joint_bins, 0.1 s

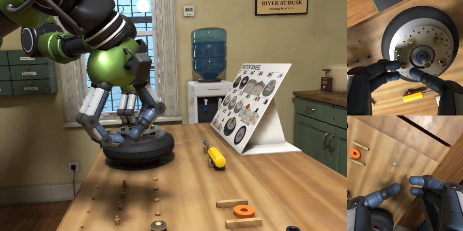R joints 33 -3 107 36 -86 119, 445 -382 169, 0 0 -100, -85 -52 0, 16, tips 0 -17 130, 12 16 131, -12 16 131. L joints -45 14 80 -39 -105 -78, 446 -51 125, 0 0 -100, 45 89 0, 14, tips 0 16 129, 12 -15 131, -12 -15 130. Torso joints 837. Base. Camera 486 -800 284, 7 98 -18, 100 -8 -4

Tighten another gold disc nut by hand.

128 128 128 128 128 128 33 128 128 128 128 128 128 128 128 128 128 128 126 128 129 129 20 128 126 126 128 130 127 128 130 127 128 128 128 128
